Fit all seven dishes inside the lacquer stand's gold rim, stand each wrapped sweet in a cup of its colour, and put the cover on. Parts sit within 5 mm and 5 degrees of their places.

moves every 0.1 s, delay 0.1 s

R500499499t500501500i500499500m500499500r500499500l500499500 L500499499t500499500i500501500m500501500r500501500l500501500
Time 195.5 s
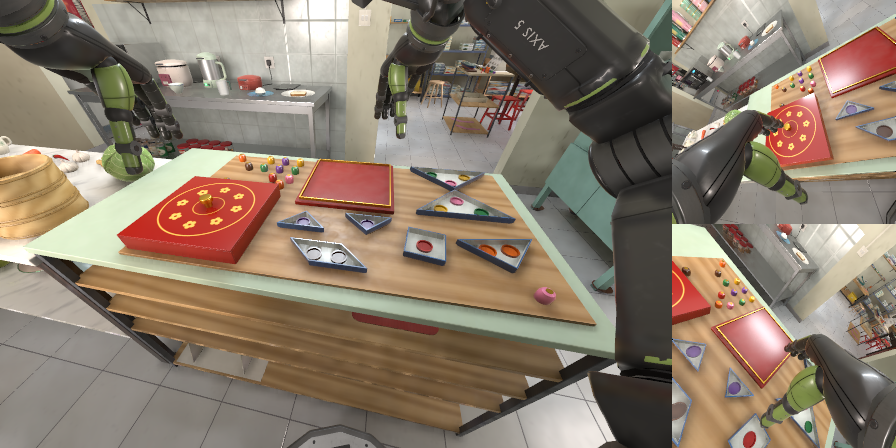C540 R527530360499600500485500599096t515488623i521606624m504606625r487607622l472604602e587522303 L440528322500600500514500401096t515512623i521394624m504394625r487393622l472396602e388515259 E491540

R500498499t500512501i500488501m500488500r500488500l500491505 L500498499t500489501i500512501m500512500r500512500l500509505
R501497499t500512501i500486501l500492504 L500497499t500488501i500514501r500512500l500508504
R501496499t500514501i500487500m500488500r500489500 L501496499t500486501i500513500m500512500r500512500
Rt500513500i500488500m500488500r500488500l501489503 Lt500487500i500512500m500512500r500512500l501511503
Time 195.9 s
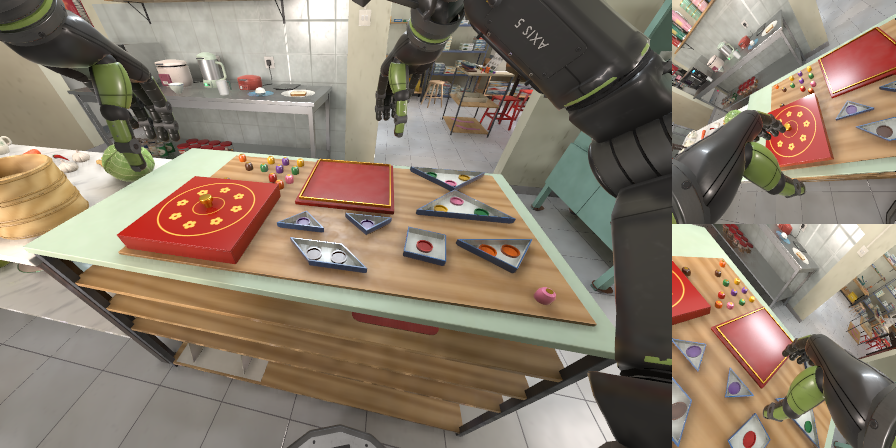C540 R527530360499600500485500599076t515501624i521591625m504594625r488594622l472594607e587522302 L440527322500600500514500401077t515499624i521409625m504406625r488406622l472406607e388514259 E491540

Rt500513500i500488500m500488500r500488500l500487502 Lt500488500i500512500m500512500r500512500l500513502
Rt500512500i500488500m500488500r500489500l500488501 Lt500488500i500512500m500512500r500512500l500512501
Rt500511500i500488500m500488500r500488500l500493499 Lt500489500i500512500m500512500r500512500
Rt500509500i500488500m500488500r500488500l500492499 Lt500490500i500512500m500512500r500512500l500508499
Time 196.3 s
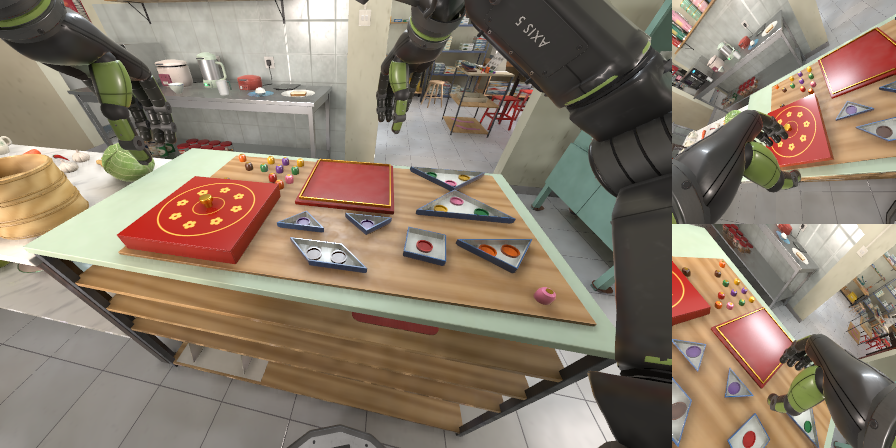C540 R527530360499600500485500599045t515517625i521575625m504578625r488579622l473579610e586522302 L440527322500600500514500401046t515484625i521425625m504422625r488422622l473421610e388514259 E491540

Rt500509500i500488500m500488500r500488500l500490500 L500499498t500491500i500512500m500512500r500512500l500510500
R500498498t500509500i500495500m500488500r500488500l500489500 Lt500491500i500505500m500512500r500512500l500510500
Rt500510500i500494500m500494500r500494500l500496500 L500498498t500490500i500505500m500505500r500505500l500504500
Rt500504500m500495500r500495500l500495500 Lt500496500i500504500m500504500r500504500l500505500
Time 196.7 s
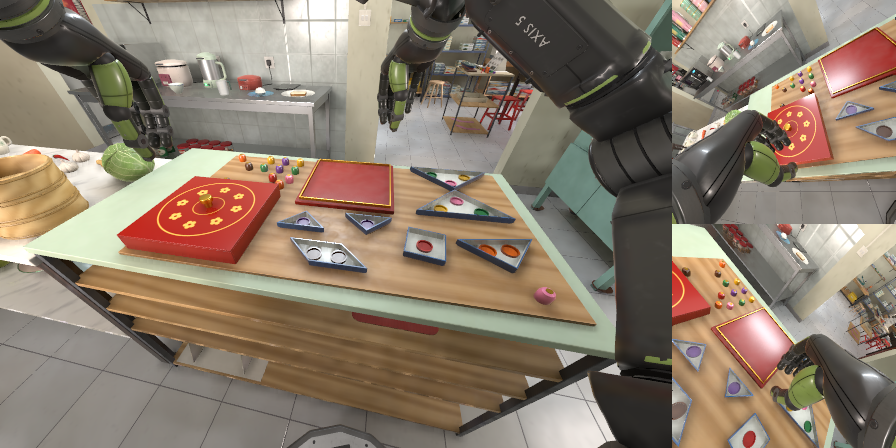C540 R527529360499600500485500599021t515528625i521565626m504564626r488565622l473568609e586522302 L440527322500600500514500401022t515473625i521435626m504436626r488436622l473432610e388514259 E491540

Rt500504500 Lt500496500m500502500
Rt500504498i500497499m500497499 Lt500497499i500502499m500503499
Rt500502500i500499500m500499500 Lt500499500i500501500m500501500
R501495499i500501500e500496500 L501496499t500499500e500496500
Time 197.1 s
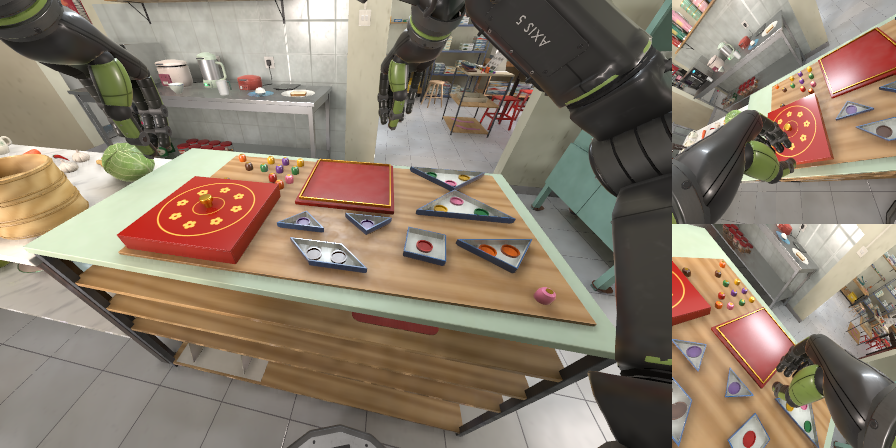C540 R527529360499600500485500599013t515533624i521561625m504561625r488562622l473564609e586522302 L440527322500600500514500401015t515468624i521439625m504438625r488437622l473435610e388514259 E491540

R501489498i500501500m500501500e500490500 L501490499i500499500e500490500
R500483498e500484500 L501483499e500484500
R500478499e499480500 L500478499e501480501
R500473499e498477500 L500473499e502478501
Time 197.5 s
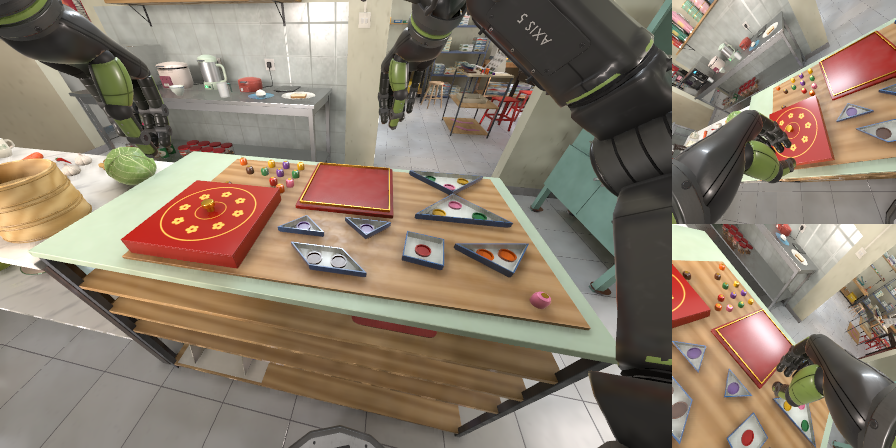C540 R527529360499600500485500599015t515532625i521562625m504562625r488562622l473564609e586521302 L440526322500600500514500401015t515468624i521438625m504438626r488437622l473435610e388514259 E491540

R500474499e498477500 L500473499e502478501
R500477499e499479500 L501477498e501479500
R501481499e500481500 L501481498e499481500
R501480499e500481500 L500480499e499481500
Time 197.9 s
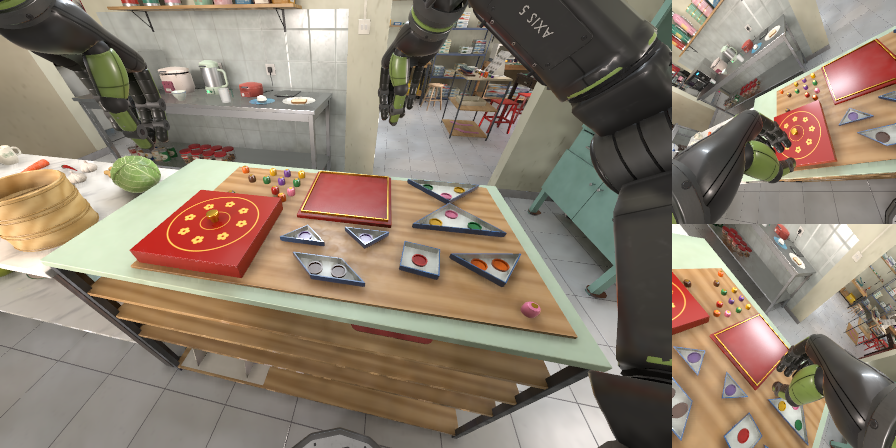C540 R527527360499600500485500599015t515532625i521562625m504562625r488562622l473564609e586520302 L441525322500600500514500401015t515468624i521438625m504438626r488437622l473435610e389513259 E491540

R500479499e500481501 L500478499e500480500
R500478499e499480501 L500478499e500479500
R500478498e500479500 L501479499e500479500
R501479498e500479500 L501479499e500480501
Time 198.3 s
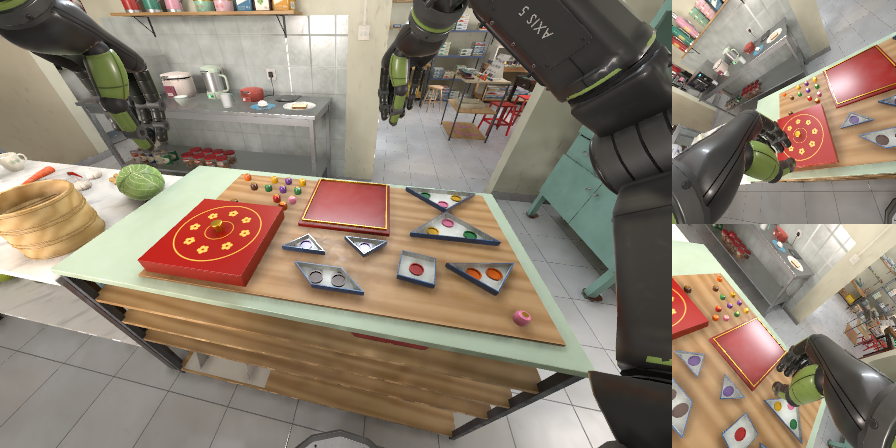C540 R527527360499600500485500599015t515532625i521562625m504562625r488562622l473564609e586521302 L440525322500600500514500401015t515468624i521438625m504438626r488437622l473435610e389513258 E491540

R501480499e501480500 L501479498e500480501
R500479499e500480500 L500478498e500480500
R500479499e499480501 L500479499e500480500
R500478499e499480501 L500479499e500480500
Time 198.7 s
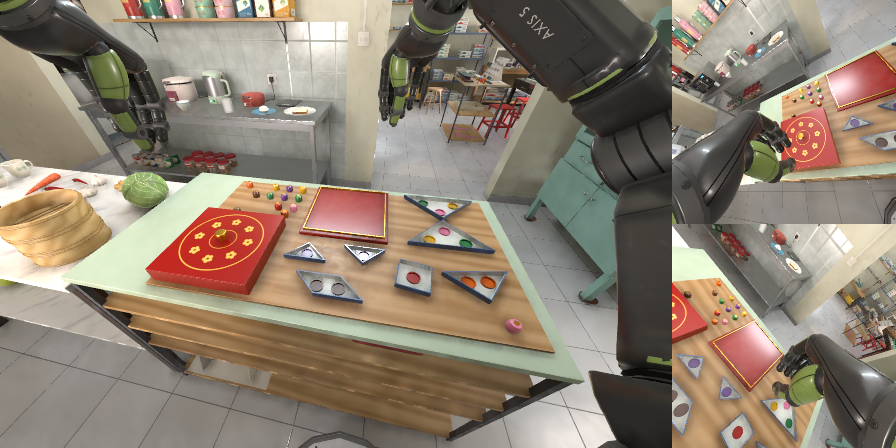C540 R527528360499600500485500599015t515532625i521562625m504562625r488562622l473564609e586521302 L440525322500600500514500401015t515468624i521438625m504438626r488437622l473435610e389513258 E491540

R500480499e500481501 L500481499e499481500
R500485498e503483501 L500485499e498483500
R501492498 L500492499e498490500
hold
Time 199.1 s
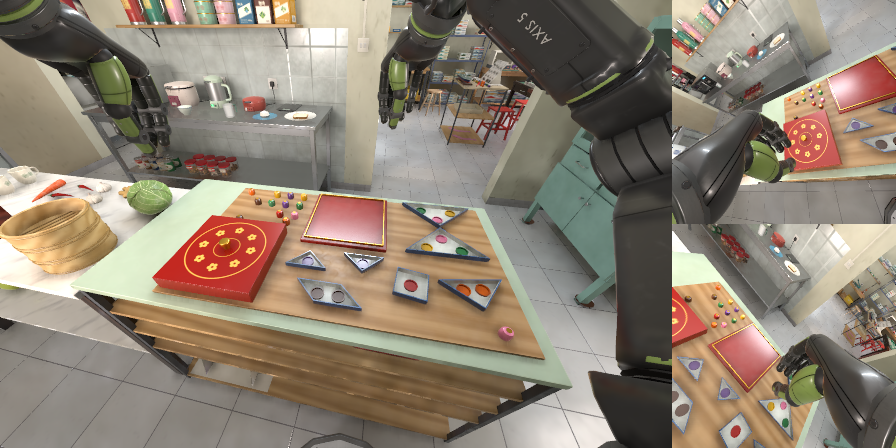C540 R527530360499600500485500599015t515532625i521562625m504562625r488562622l473564609e587522302 L440527322500600500514500401015t515468624i521438625m504438626r488437622l473435610e388514258 E491540

hold
L501498498
hold
hold
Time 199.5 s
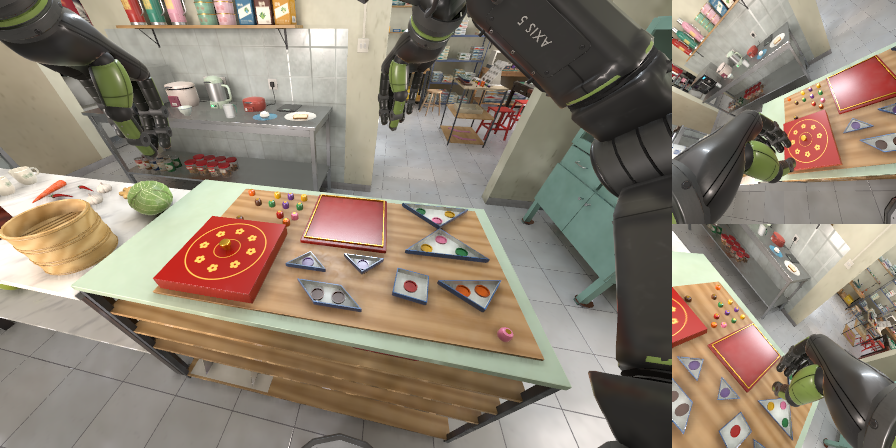C540 R527529360499600500485500599015t515532625i521562625m504562625r488562622l473564609e587522302 L440527322500600500514500401015t515468624i521438625m504438626r488437622l473435610e388514258 E491540

B501498494
B502494480
B504488463
B506483448
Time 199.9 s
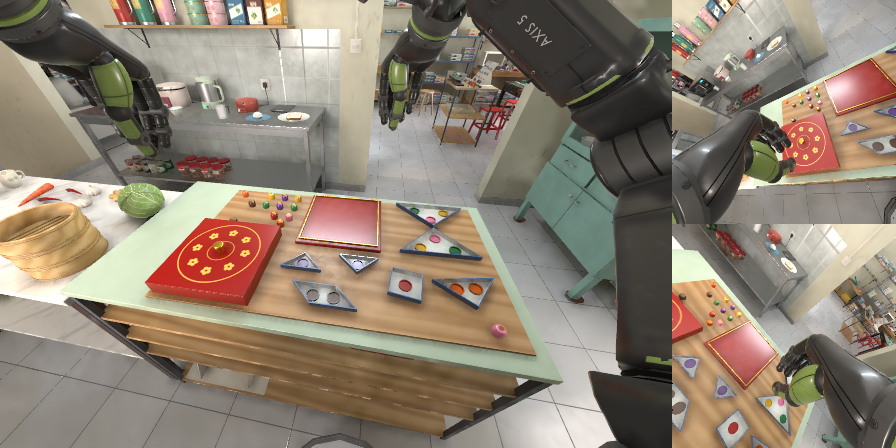C540 R527529360500600500485500599015t515532625i521562625m504562625r488562622l473564609e588522303 L441527322500600500514500401015t515468624i521438625m504438626r488437622l473435610e390514259 E491540

R506500501 B508480440
B507480440
B506483447
B505487460
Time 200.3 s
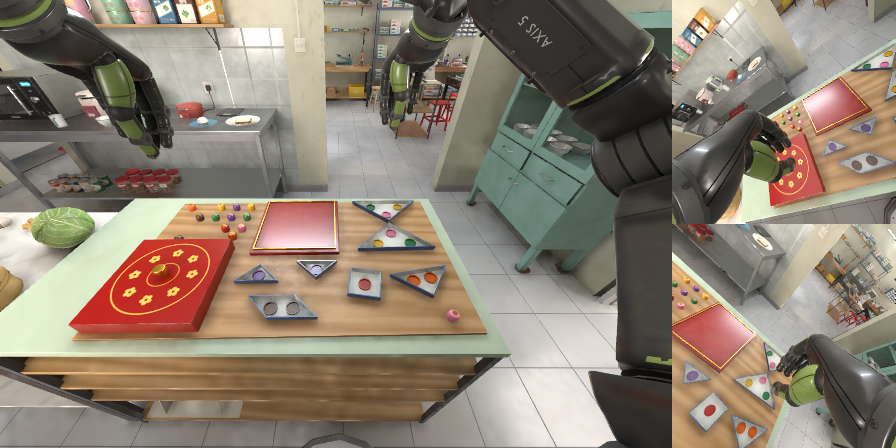C540 R527530360499600500485500599015t515532625i521562625m504562625r488562622l473564609e586522301 L440527321499600499514499401015t515468624i521438625m504438626r488437622l473435610e387514257 E491540

B503493478
B501497488
B503495481
B508490463
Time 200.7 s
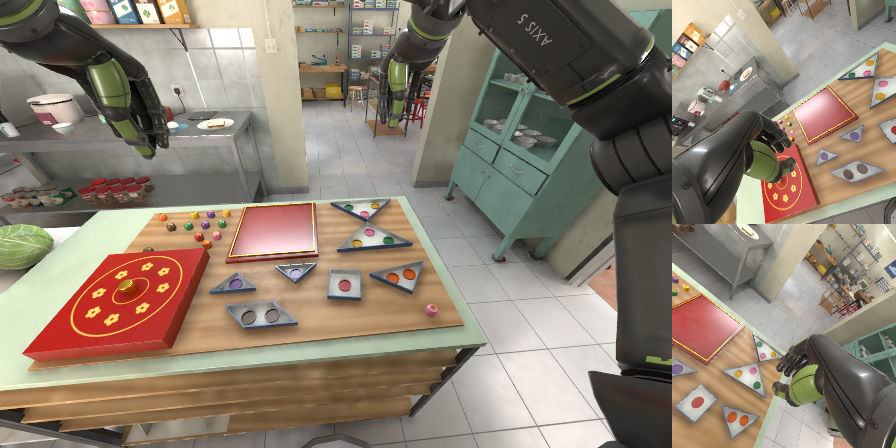C540 R526529360499600500485500599015t515532625i521562625m504562625r488562622l473564609e587521303 L440527321500600500514500401015t515468624i521438625m504438626r488437622l473435610e389514258 E491540

B511485448
B513482440
B513482440
B511485448
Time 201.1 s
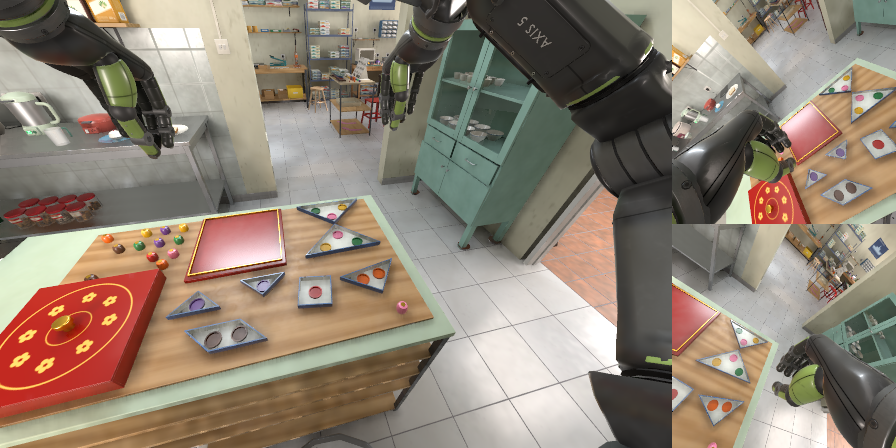C540 R527530360499600500485500599015t515532625i521562625m504562625r488562622l473564609e587522301 L441527322499600499514499401015t515468624i521438625m504438626r488437622l473435610e388514258 E491540

B507489462
B503495480
hold
hold
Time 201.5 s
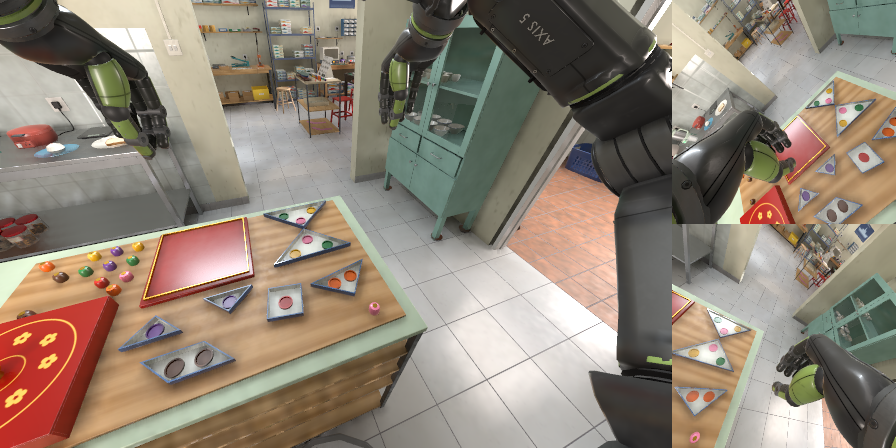C540 R526529359499600500485500599015t515532625i521562625m504562625r488562622l473564609e586521302 L440527321499600500514500401015t515468624i521438625m504438626r488437622l473435610e387514257 E491540

hold
hold
hold
hold
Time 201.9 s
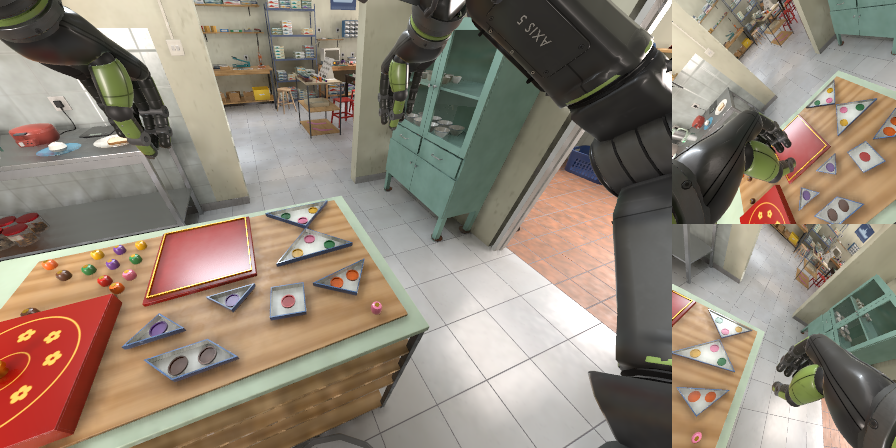C540 R527529360499600500485500599015t515532625i521562625m504562625r488562622l473564609e587522302 L441527322500600499514499401015t515468624i521438625m504438626r488437622l473435610e388514258 E491540

hold
hold
hold
hold
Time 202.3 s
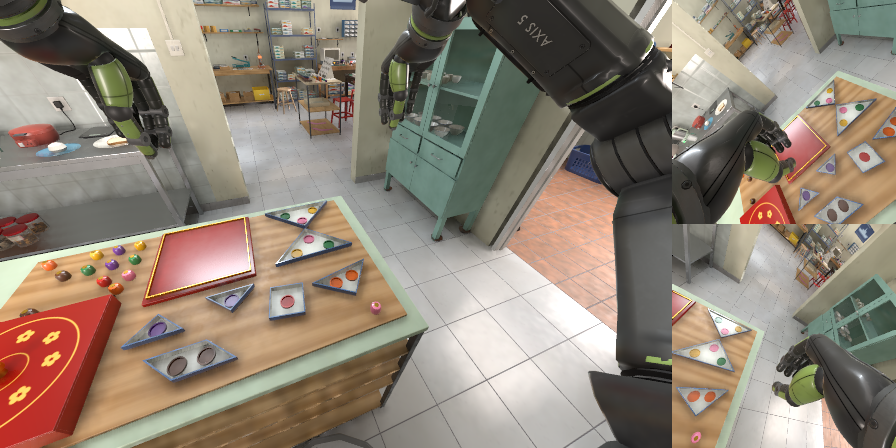C540 R527529360499600500485500599015t515532625i521562625m504562625r488562622l473564609e587522302 L441527322500600500514500401015t515468624i521438625m504438626r488437622l473435610e388514258 E491540

E512501
E539504
E571508
E595510
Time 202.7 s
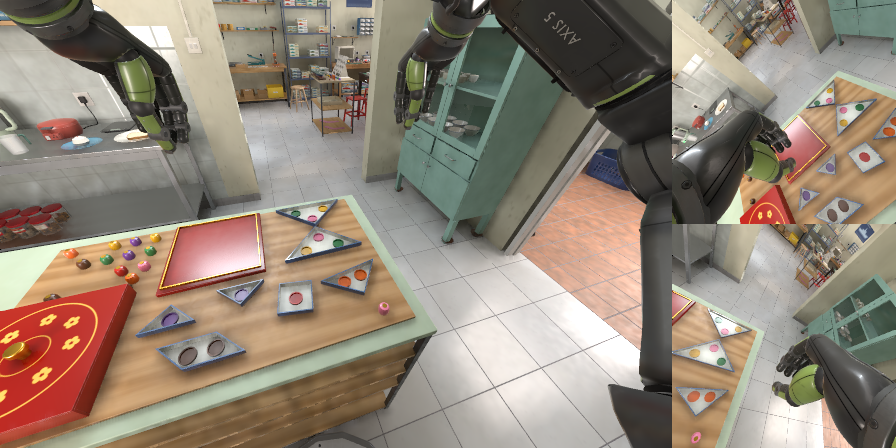C541 R544529355499600500498500600015t515532625i521562625m504562625r488562622l473564609e596521290 L454527329500600500501500400015t515468624i521438625m504438626r488437622l473435610e393514273 E499541

E601511
E585509
E554506
hold
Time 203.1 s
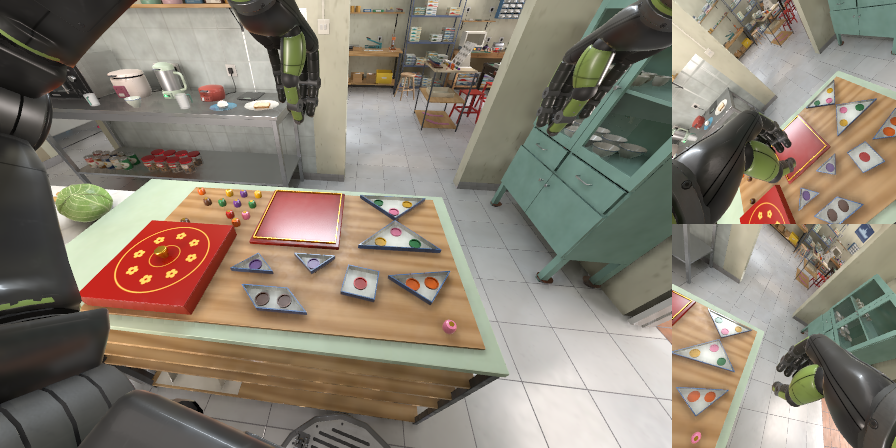C543 R589528331499600500535500594015t515532625i521562625m504562625r488562622l473564609e614520251 L495526339500600500464500407015t515468624i521438625m504438626r488437622l473435610e419513309 E521543

hold
hold
hold
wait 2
R502504493 L505507498
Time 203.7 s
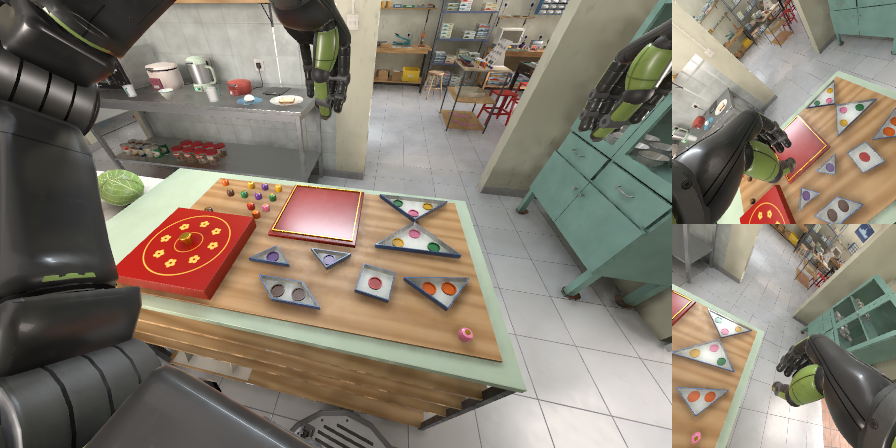C543 R593528328499600500538500592015t515532625i521562625m504562625r488562622l473564609e615520247 L499525340500600500461500408015t515468624i521438625m504438626r488437622l473435610e422513312 E522543

R506510485500501500500 L512516498500499500500
R511517475500502500500 L520527497500498500500
R515523466500503500500 L528536496500497500500
R517528460500504500500 L532544495500497500500
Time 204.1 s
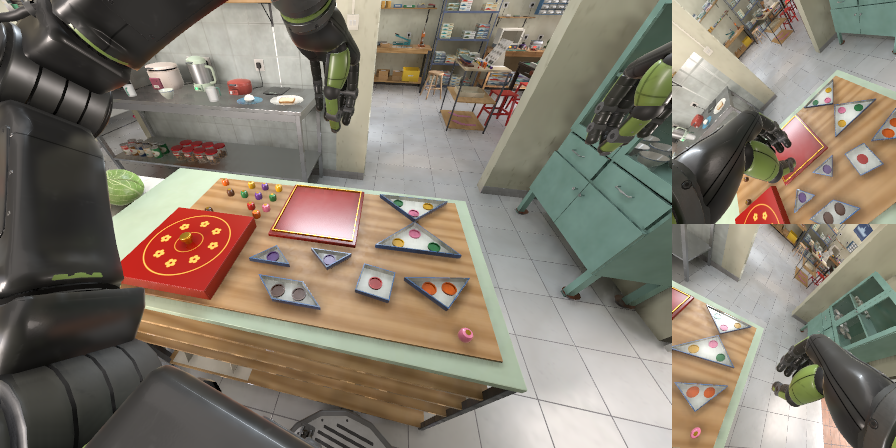C543 R596534320500600501540500592015t515532625i521562625m504562625r488562622l473564609e622525239 L506534339500600500463499407015t515468624i521438625m504438626r488437622l473435610e426515315 E522543

R518530458500504500500 L533546496500497500500e523508512
R517531458499503500500 L533547496500497500500e526508512
R517530458499503501500 L532547496501497500500e530511513
R517530459499504501500 L532547496501497500500e532513513
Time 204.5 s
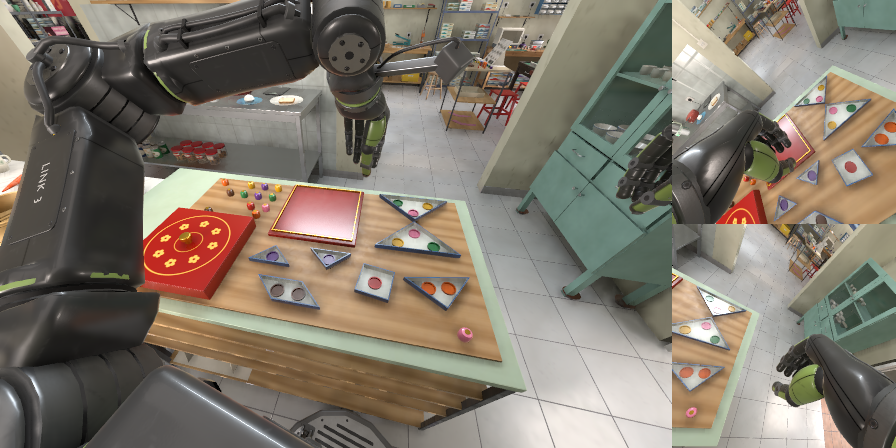C543 R604547303500600501545499589015t515532625i521562625m504562625r488562622l473564609e630535220 L520555338499600499468499405015t515468624i521438625m504438626r488437622l473435610e437519321 E522543

R517530459499504500500 L532547497500497500500e534514511
R516530458500503500500 L532547497500497499500
R516530458500503500500 L532547497500497499500
R516529458499504500500 L532546497501497500500
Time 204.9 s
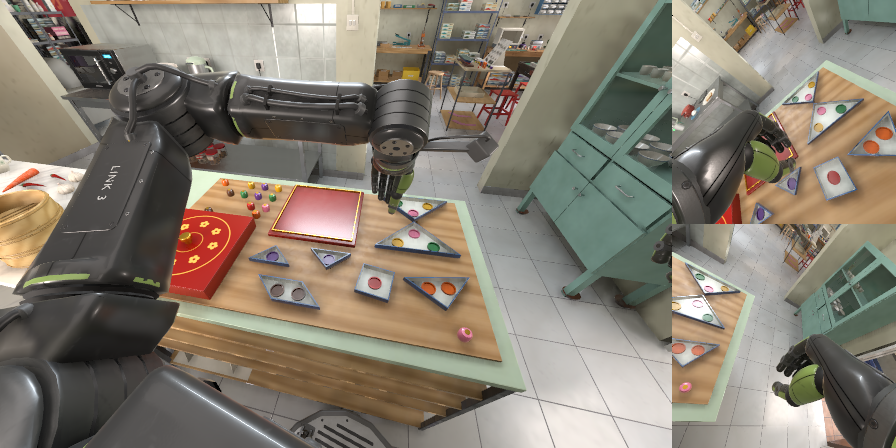C543 R611561285500600501550499587015t515532625i521562625m504562625r488562622l473564609e631544198 L534576337499600499472499404015t515468624i521438625m504438626r488437622l473435610e452526326 E522543

R516530459499504500500 L531546497501497500500
R517530459499503500500 L531547497e538523501
R516530458500503500500 L531547497500498499500e539524498
R516530458500504500500 L531546497500497499500e539528496
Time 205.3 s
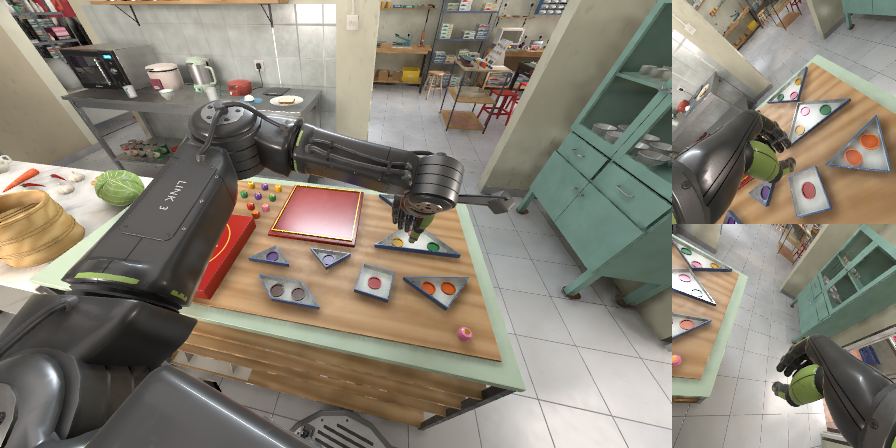C543 R619574268500600500555500584015t515532625i521562625m504562625r488562622l473564609e624551174 L549596336499600500475499403015t515468624i521438625m504438626r488437622l473435610e469536326 E522543

R516530459500504500500 L531546497501497500500e538529493
R515528461500503500500 L530545497501497500500e537530490
R514525464500503500500e468509463 L527541498501497499500e535528489
R510519473500503500500 L521530499
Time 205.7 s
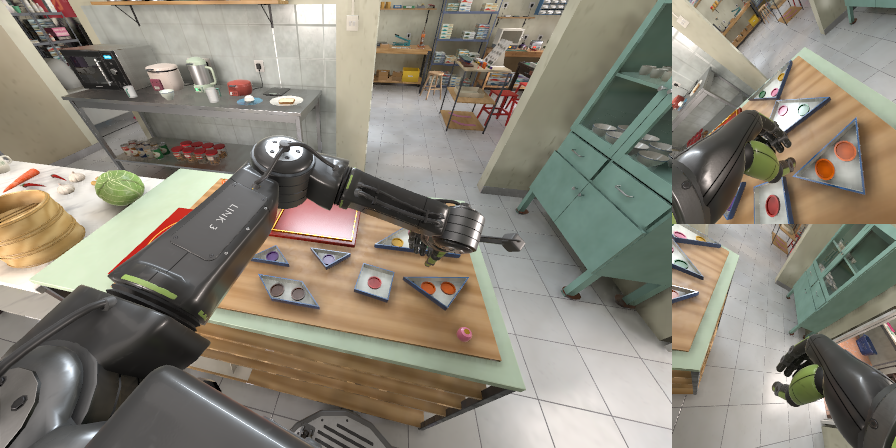C543 R627588251500600500559500581015t515532625i521562625m504562625r488562622l473564609e610555154 L562617335499600500480499402015t515468624i521438625m504438626r488437622l473435610e485549323 E522543

R506512483 L513520499500499499500e517521492
R502505492 L506509500500499500500e506517496
Le503510498
Le499507500
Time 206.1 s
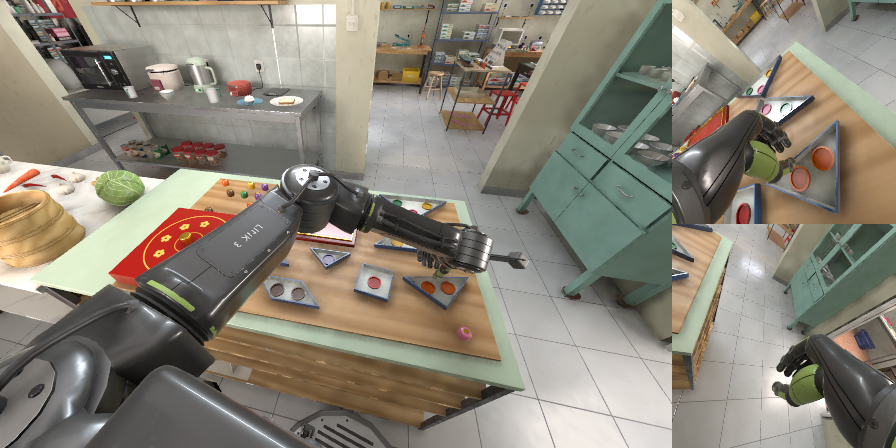C543 R629593244500600501561500579015t515532625i521562625m504562625r488562622l473564609e606556150 L568624334499600500482499402015t515468624i521438625m504438626r488437622l473435610e489556321 E522543

L498499500
hold
R499498499
hold
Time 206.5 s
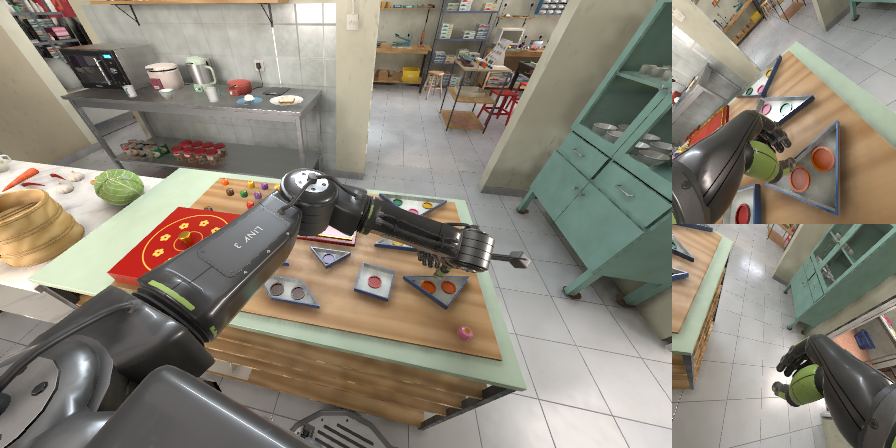C543 R629592244500600501561500579015t515532625i521562625m504562625r488562622l473564609e606556150 L568623334500600500482500402015t515468624i521438625m504438626r488437622l473435610e488556321 E522543

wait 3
R498498500
L498498500
hold
R498499500
hold
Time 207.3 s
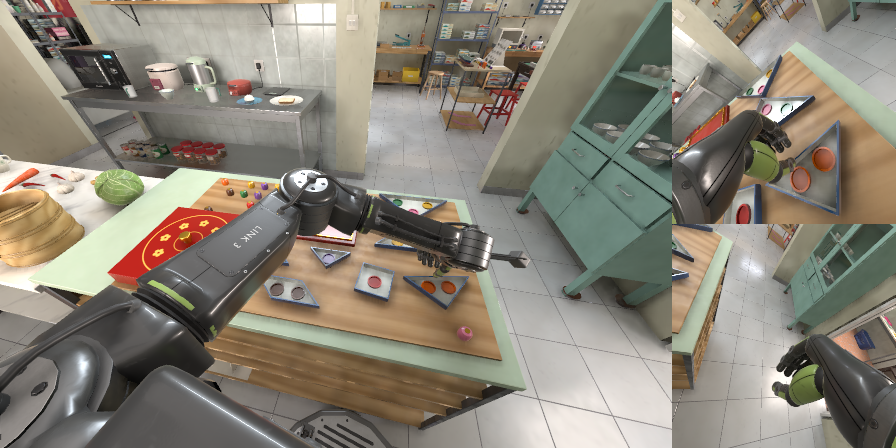C543 R629592244500600500561500579015t515532625i521562625m504562625r488562622l473564609e606556150 L568623334500600500482500402015t515468624i521438625m504438626r488437622l473435610e488556321 E522543

hold
L504505496e504513496
L509512493t500495500i500504500m500506500r500506500l500506500e509523492
L507517494e506526492
L502517497500500499500t500495500i500504501m500506500r500506500l500506500e501524495
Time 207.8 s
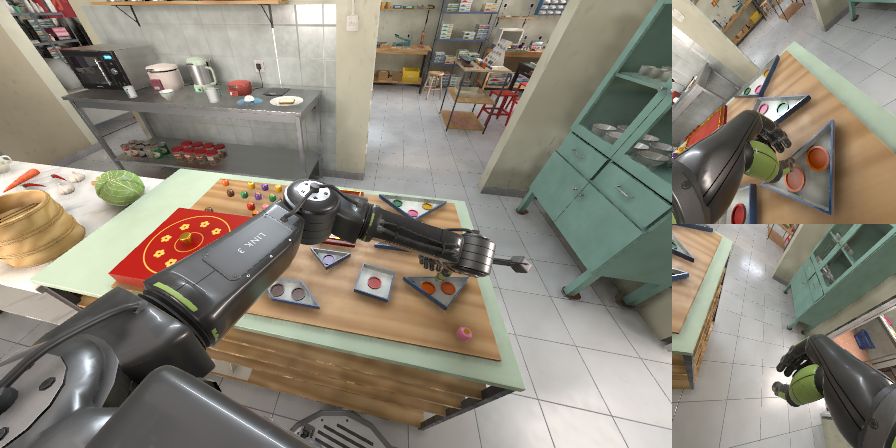C543 R629593244500600500561500579015t515532625i521562625m504562625r488562622l473564609e606556150 L570628333499600499482499402010t515466625i521440625m504441626r487440622l473438610e490565319 E522543

L499510499t500495500i500504501m500506500r500506500l500506500e499517497
Lt500495500i500499500m500506500r500506500l500506500e499510498
Lt500495500i500499499m500500499
Lt500495498i500506498m500503498r500505499l500505499
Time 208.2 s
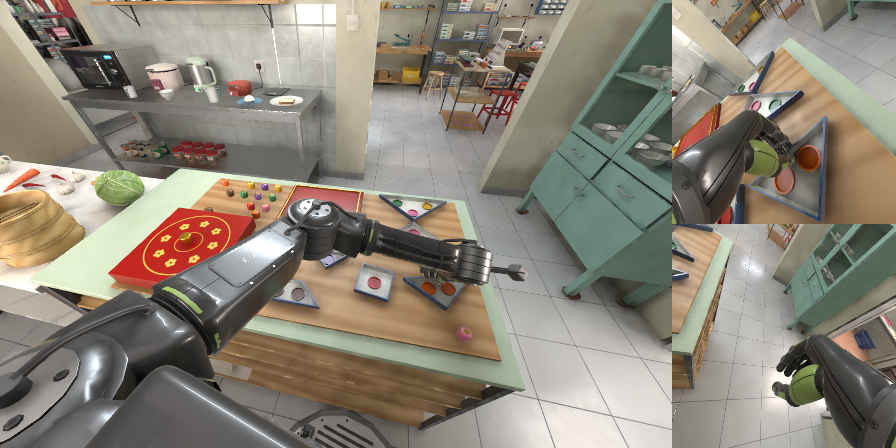C543 R629592244500600500561500579015t515532625i521562625m504562625r488562622l473564609e606556150 L571631333500600499482499402001t516461625i521442626m504447626r487448622l472446610e490570318 E522543

Lt501483492i499514496m500506496
Lt503472485i499519493m501511495r501505498
L498497500t504469483i499518492r501505498
L497490500e498501501
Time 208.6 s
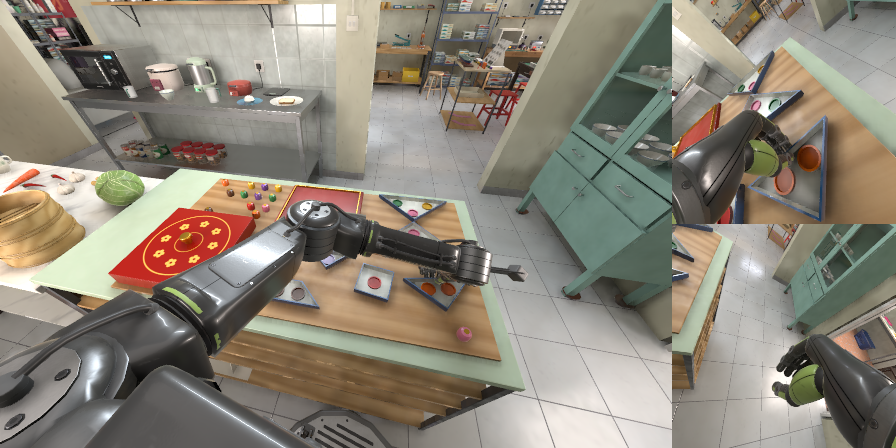C543 R629593244500600500561500579015t515532625i521562625m504562625r488562622l473564609e606556150 L571631333500600499482500402000t516459624i523446625m504448625r488451622l472450609e489570318 E522543

L495482502500501500500t502469484e493501503
L485475507500504500500i492515493m500508496e482495510
L473470515500508500500r501506497
L461477523500511500500
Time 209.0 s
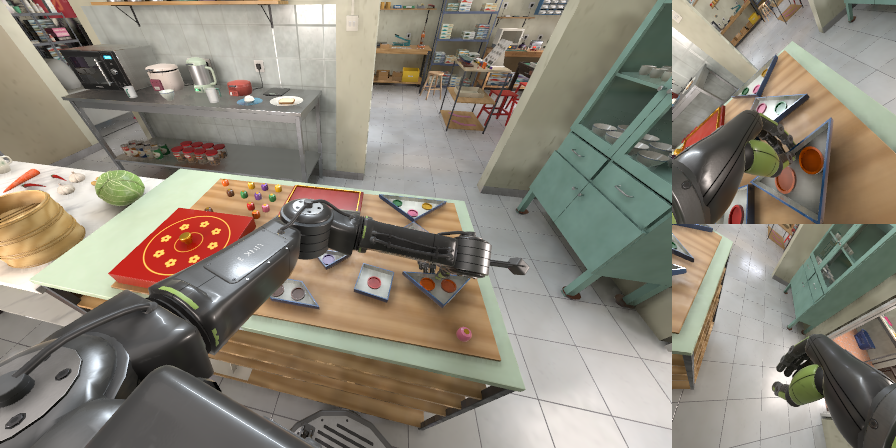C543 R629593245500600501561500579015t515532625i521562625m504562625r488562622l473564609e605556150 L566624335500600500478500403000t517459624i522446625m505449625r488452621l472450609e481568323 E522543

L454488527500514500500i500519492r501502499
L450495528500515500500
L449497528500515500500t500471485i501520491m500506497e439493509
L449499528500515500500e442491504
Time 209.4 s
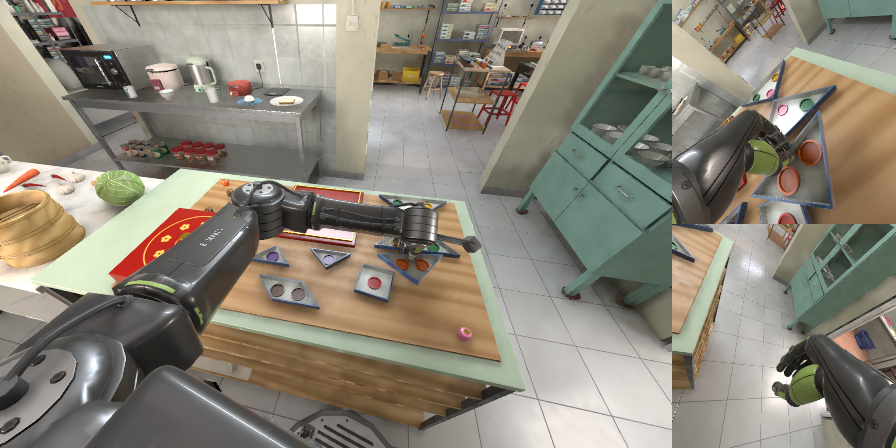C543 R629593244500600500561500579015t515532625i521562625m504562625r488562622l473564609e606556149 L547619347500600500458501409000t518458624i521445626m504449625r488454620l472450609e455565329 E522543

L450499529500515500500
L450498530500515500500
L449499529500515499500
L449499529500515499500
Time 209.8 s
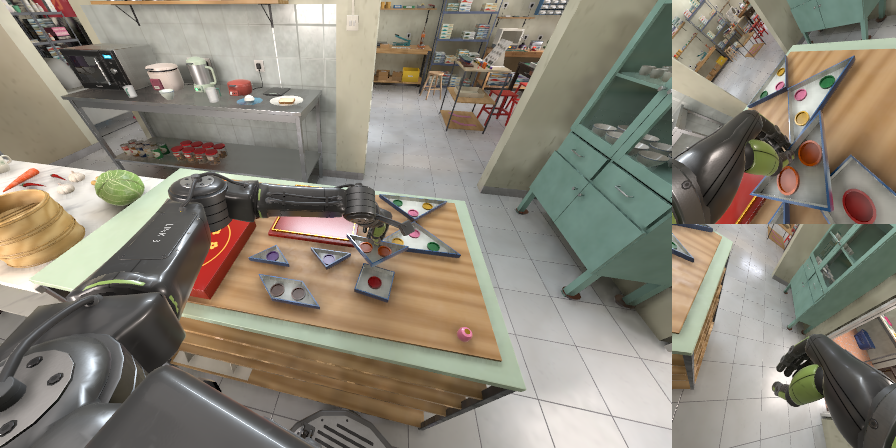C543 R630592244500600500561500579015t515532625i521562625m504562625r488562622l473564609e606556149 L526619360500600501438501421000t518458624i520445626m504449625r488454620l472450609e432562327 E522543

L449499529500515500500t498471485r500502499e461492488
L449498530501515500500e467491488
L449498530501514500500
L448499530501514500500
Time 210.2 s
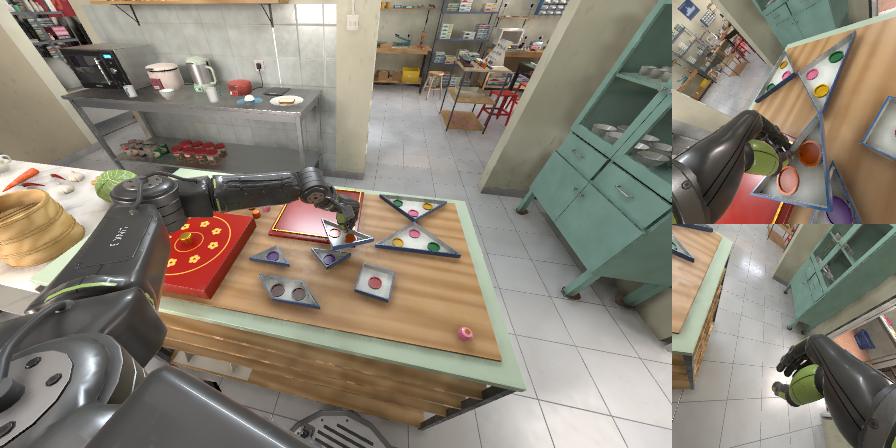C543 R630592244500600500561500579015t515532625i521562625m504562625r488562622l473564609e606556149 L505619373501600501423502437000t517458624i520445626m504449625r488454620l472450609e417560321 E522543

L449500529501515500500r501503498
L451499528500515500500
L456499525500514500500
L466499519501511500500t497472485m501505498r500502499
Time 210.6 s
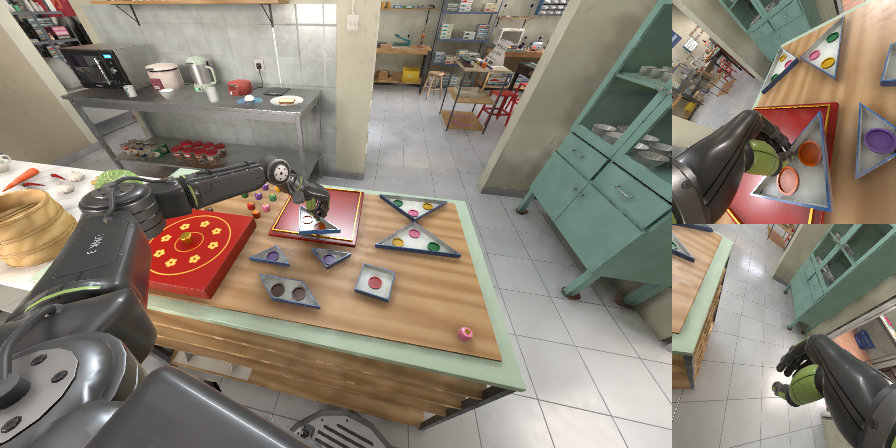C543 R630592244500600500561500579015t515532625i521562625m504562625r488562622l473564609e606556149 L484619385502600501411502455000t517458624i520445626m504450625r489454620l472450609e413562319 E522543

L478499512501507500500
L489499505
L497499501500501501500
hold
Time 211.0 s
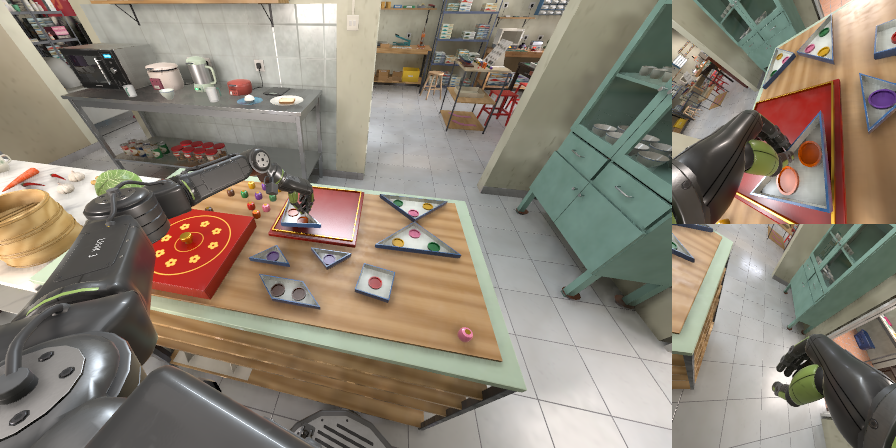C543 R630592244500600500561500579015t515532625i521562625m504562625r488562622l473564609e606556149 L476619390503600502407503463000t517458624i520445626m504449625r488454620l472450609e414563319 E522543

L500498500
hold
hold
hold
Lt496472485i499520490r501504498
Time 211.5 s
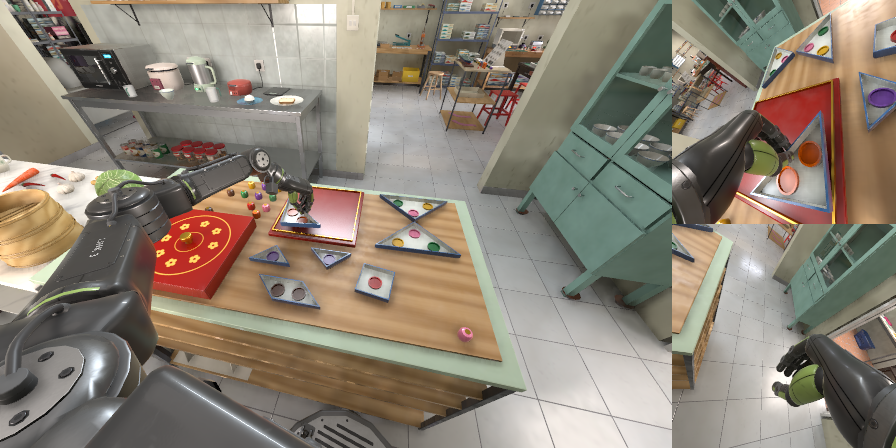C543 R630592244500600500561500579015t515532625i521562625m504562625r488562622l473564609e606556149 L476619390502600502407503463000t517458624i520445626m505449625r488454620l472450609e414563319 E522543

hold
L501499499
Li497518492m500505498
hold
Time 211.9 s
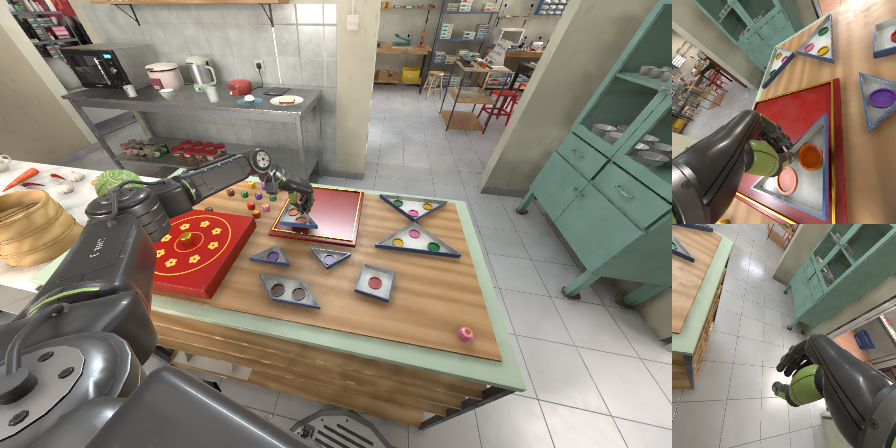C543 R630592244500600500561500579015t515532625i521562625m504562625r488562622l473564609e606556149 L476619390502600502407503463000t517459624i521446625m504449625r488453621l472450609e414563319 E522543

hold
L496501504500501500500i503521490
L493504508
L492510510501501501500
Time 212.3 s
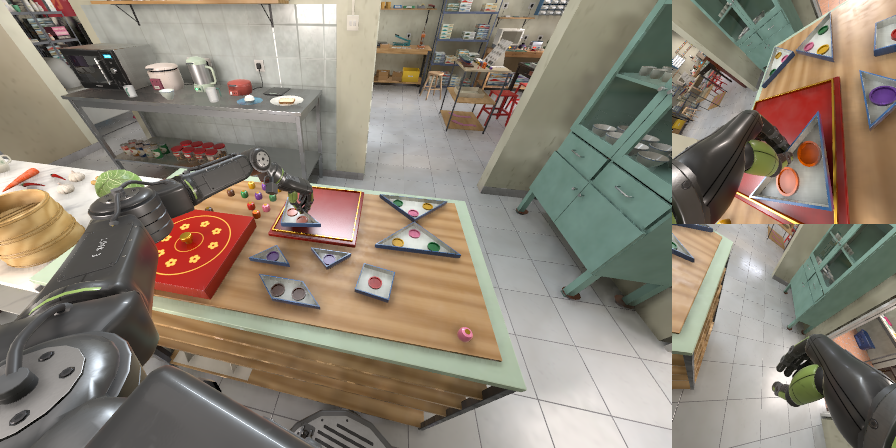C543 R630592244500600500561500579015t515532625i521562625m504562625r488562622l473564609e606556149 L475620392502600502407503464000t516459624i520446625m504449626r488454620l472450609e415564320 E522543

L492516509501501501500t497472485i499519491
L494516504
L495512499
L494506496i496516493m500504498r501507496
